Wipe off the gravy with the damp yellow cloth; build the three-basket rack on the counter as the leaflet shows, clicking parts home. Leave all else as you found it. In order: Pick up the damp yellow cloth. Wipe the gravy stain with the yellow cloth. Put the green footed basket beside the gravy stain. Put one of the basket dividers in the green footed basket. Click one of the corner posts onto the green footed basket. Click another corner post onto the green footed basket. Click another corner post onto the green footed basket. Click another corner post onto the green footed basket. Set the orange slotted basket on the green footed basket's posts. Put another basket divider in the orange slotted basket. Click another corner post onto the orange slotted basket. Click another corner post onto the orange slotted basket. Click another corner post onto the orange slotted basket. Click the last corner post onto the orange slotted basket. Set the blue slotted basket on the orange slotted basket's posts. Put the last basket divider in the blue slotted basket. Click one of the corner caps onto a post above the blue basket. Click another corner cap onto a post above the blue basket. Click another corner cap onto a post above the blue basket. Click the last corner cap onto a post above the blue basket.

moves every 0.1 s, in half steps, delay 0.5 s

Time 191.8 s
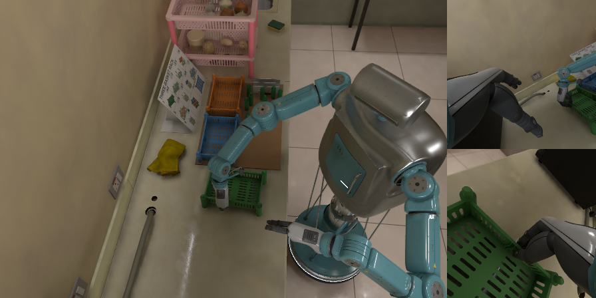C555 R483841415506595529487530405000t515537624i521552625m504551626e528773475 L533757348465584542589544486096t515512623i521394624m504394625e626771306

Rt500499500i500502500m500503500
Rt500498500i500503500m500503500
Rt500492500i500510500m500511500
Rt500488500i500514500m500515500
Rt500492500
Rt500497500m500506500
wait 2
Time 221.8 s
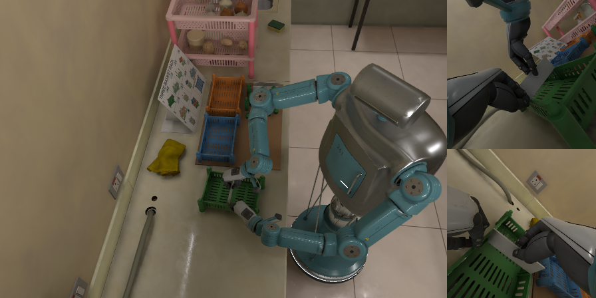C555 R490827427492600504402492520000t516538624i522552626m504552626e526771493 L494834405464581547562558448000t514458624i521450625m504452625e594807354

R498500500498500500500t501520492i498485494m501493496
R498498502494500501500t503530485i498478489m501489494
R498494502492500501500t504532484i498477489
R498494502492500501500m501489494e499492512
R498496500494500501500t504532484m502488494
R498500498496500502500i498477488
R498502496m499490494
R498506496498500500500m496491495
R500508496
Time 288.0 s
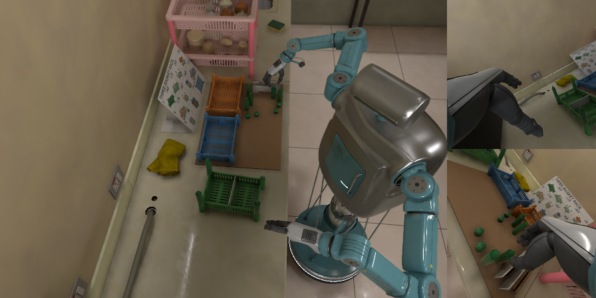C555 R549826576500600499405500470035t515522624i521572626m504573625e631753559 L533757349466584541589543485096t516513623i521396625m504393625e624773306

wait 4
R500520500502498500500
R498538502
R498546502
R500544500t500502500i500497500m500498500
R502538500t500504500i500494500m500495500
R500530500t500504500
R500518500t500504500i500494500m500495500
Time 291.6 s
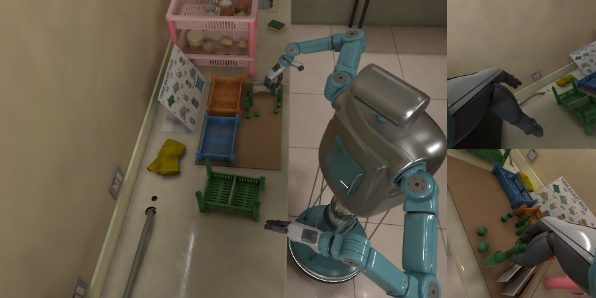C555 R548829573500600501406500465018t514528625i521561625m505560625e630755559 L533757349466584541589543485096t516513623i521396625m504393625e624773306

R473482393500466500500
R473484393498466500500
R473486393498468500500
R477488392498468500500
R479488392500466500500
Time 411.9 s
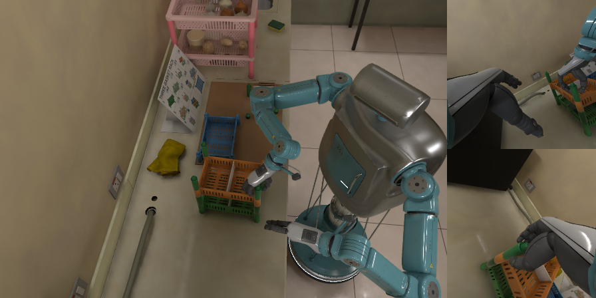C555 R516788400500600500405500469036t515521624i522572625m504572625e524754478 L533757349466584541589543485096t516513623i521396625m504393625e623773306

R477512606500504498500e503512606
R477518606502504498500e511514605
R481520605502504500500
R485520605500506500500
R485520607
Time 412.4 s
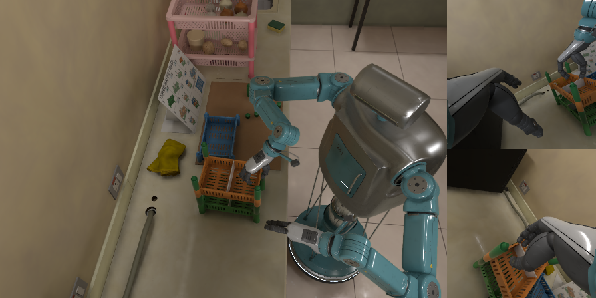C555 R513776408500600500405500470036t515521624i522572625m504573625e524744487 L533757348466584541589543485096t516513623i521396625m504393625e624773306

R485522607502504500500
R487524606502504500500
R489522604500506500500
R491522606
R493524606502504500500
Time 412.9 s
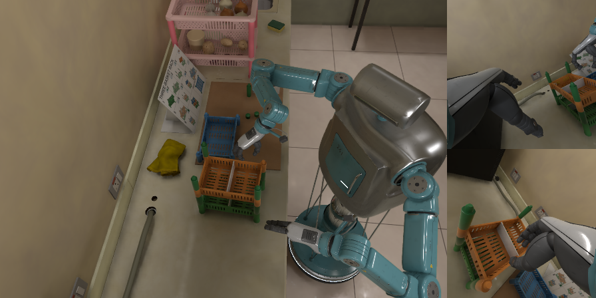C555 R508780437500600500403500474036t515521624i522572625m504573625e527748515 L533757348466584541589543485096t516513623i521396625m504393625e623773306

R495524605502506500500
R497524605
R497524605500504500500
R499524607500504500500
R501526607500506498500
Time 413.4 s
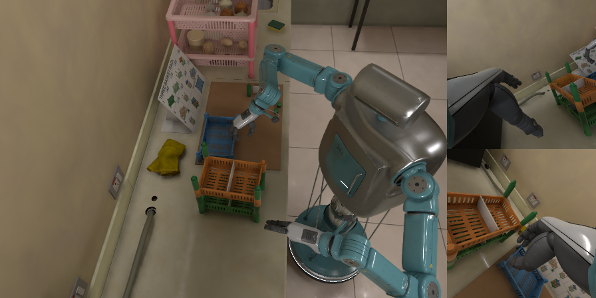C555 R505786465500600500402500478036t515521624i522572625m504573625e543753541 L533757349466584541589543485096t516513623i521396625m504393625e623773306

R503526606
R505526604500504500500
R507526606500506500500e579488517
R509528604e574492513
R509528604500504500500e565492508
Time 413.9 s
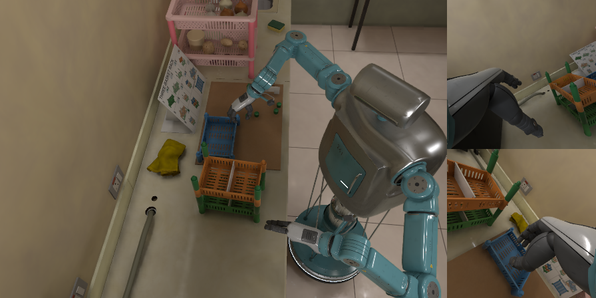C555 R504792493500600500402500482036t515521624i522572625m504573625e568751559 L533757349466584541589543485096t516513623i521396625m504393625e623773306

R511528603502504500500
R513530603502506500500
R515530603
R517532603500504500500
R519534602500504500500e532506500
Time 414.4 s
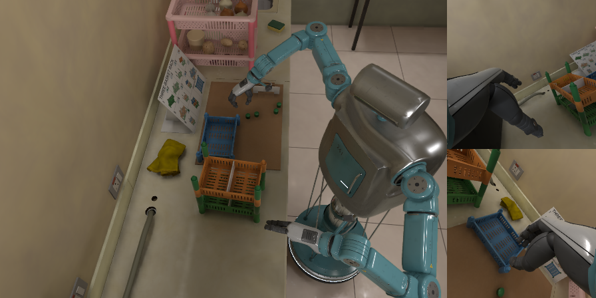C555 R505800521501600500401500486036t515521624i522572625m504573625e590747565 L533757349466584541589543485096t516513623i521396625m504393625e623773306

R521536602500504500500
R520538600500504500500
R522540598502504500500
R521544590502504502500
R520548580502504500500
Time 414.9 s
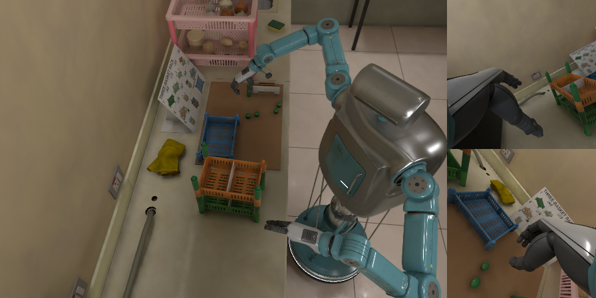C555 R509808549501600500401500490036t515521624i522572625m504573625e601744566 L533757349466584541589543485096t516513623i521396625m504393625e623773306

R515544557
R508534533
R504520514
hold
hold
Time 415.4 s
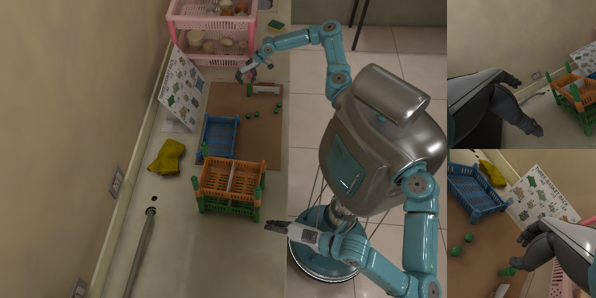C555 R514818575500600500400500494036t515521624i522572625m504573625e605749566 L533757349466584541589543485096t516513623i521396625m504393625e624773307

hold
hold
hold
hold
hold
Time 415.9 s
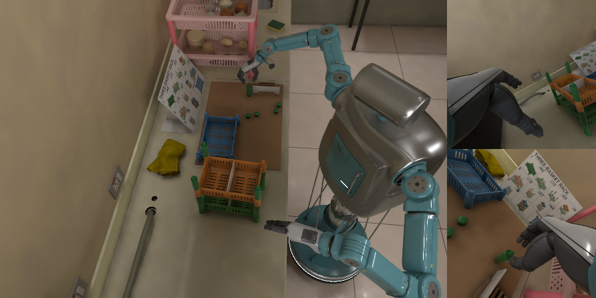C555 R516825583500600500400500495036t515521624i522572625m504573625e604753566 L533757349466584541589543485096t516513623i521396625m504393625e624773307

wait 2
R500520500
R502538500498502502500
R500546500
R500546500t500502500i500498500m500498500
R500540500t500504500i500496500m500496500
R500530500m500496500
R500518502502500500500t500503500i500496500m500496500
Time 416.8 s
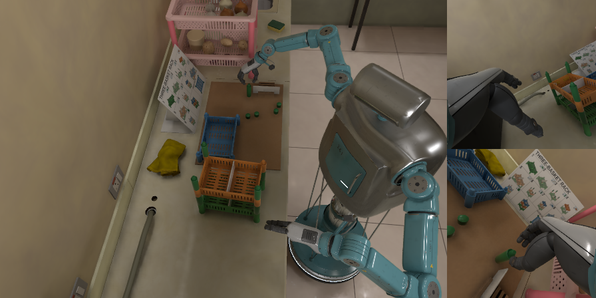C555 R516828583500600500400500495036t515521624i522572625m504573625e603753566 L533757348466584541589543485096t516513623i521396625m504393625e624773307

Rt500503500i500496500m500496500
Ri500496500m500496500
Rt500503500i500496500m500496500
Ri500496500m500496500
Rt500500501i499500500m500496500
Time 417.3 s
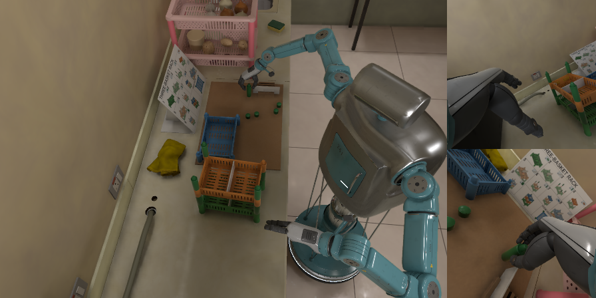C555 R516838583500600500400500495028t515525624i522568625m504569625e601757566 L533757349466584541589543485096t516513623i521396625m504393625e624773307

Rt500498500m500496500
Rm500495500
Rt500506499i500497500m501500500
Rt501513497i500493498m501499499
Rt501512498
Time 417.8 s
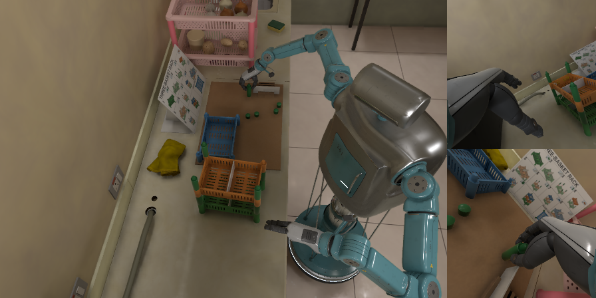C555 R516839583500600500400500495021t515527624i522563625m504562625e600757566 L533757349466584541589543485096t516513623i521396625m504393625e624773307

Rm500497498
Rt501511497i500493498m500496498
Rt501513497i500491498
hold
hold
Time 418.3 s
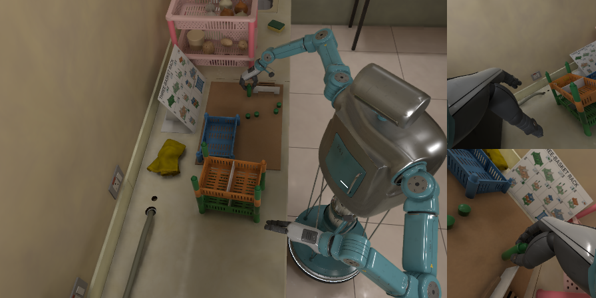C555 R516839583500600500400500495019t515528624i521563625m504561625e600757566 L533757349466584541589543485096t516513623i521396625m504393625e624773307

hold
hold
R498482496
R495460489
R486444469500502500500e508470501
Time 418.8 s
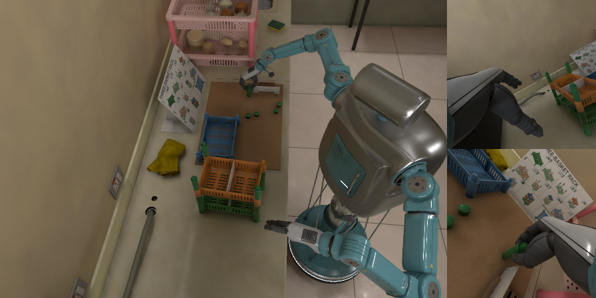C555 R516839583500600500400500495018t515529624i522562625m504561625e600757566 L533757349466584541589543485096t516513623i521396625m504393625e624773307

R477438446500506500500e504458500
R469440425500508500500e494452499
R465448414498508500500t502515496i499490497m500495498e490464499
R465454410498510500500t502517495i499489496m500494498
R469458409498510500500t502518494i499488495
R472460405500510500500
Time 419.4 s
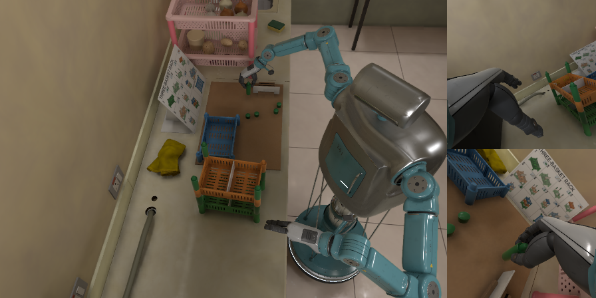C555 R515831580500600500400500496018t515529624i522562626m504561625e602753566 L533757349466584541589543485096t516513623i521396625m504393625e624773307

R474462402500510500500i499488496
R478464402498510500500
R482464401498510500500
R486466401500510500500e451520496
R488468399500512500500
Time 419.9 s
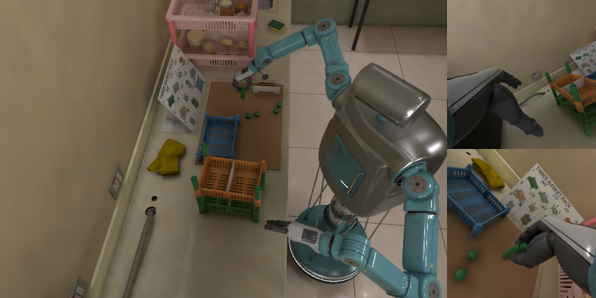C555 R507818558500600500400500504017t515529624i522562625m504561625e598745566 L533757349466584541589543485096t516513623i521396625m504393625e624773307

R492468398498512500500
R497468398498510500500
R502468399500510500500
R506468399500510500500
R510470398500510498500
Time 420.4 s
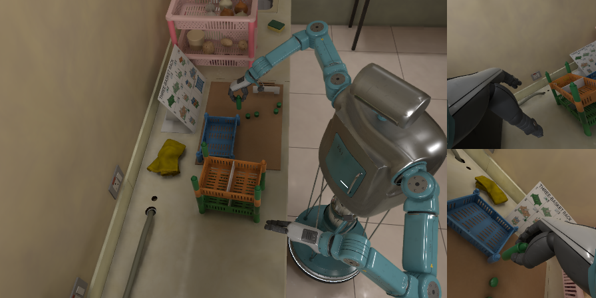C555 R501808532500600500401500512017t515530624i522562625m504561625e589747565 L533757349466584541589543485096t516513623i521396625m504393625e624773307

R514470398500510498500
R518470399500510500500
R522470401500510500500
R526470402500512500500e409498416
R530472402500510498500e416480406
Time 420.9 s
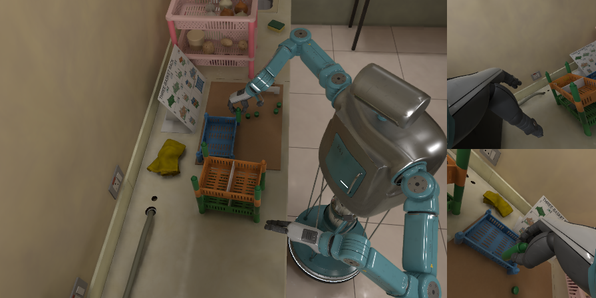C555 R501799505499600500403499523017t515530624i522562625m504561625e569751560 L533757349466584541589543485096t516513623i521396625m504393625e624773307

R534470403500510498500e425464400
R537470405500510500500e437446399
R539468407500510500500e451428393 Le498502500
R543468408500510500500e466420389
R544468414500508498500e483416395
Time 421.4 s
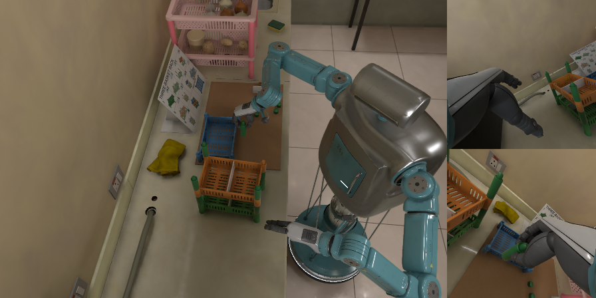C555 R506791478499600500405499532017t515530624i522562625m504561625e544754542 L533757349466584541589543485096t516513623i521396625m504393625e624773307

R543472422500508498500e498414405
R533478440500506500500e507430427
R523486459500504500500e510452450
R512494480e507476477
Rt502511497i499491497m500495498
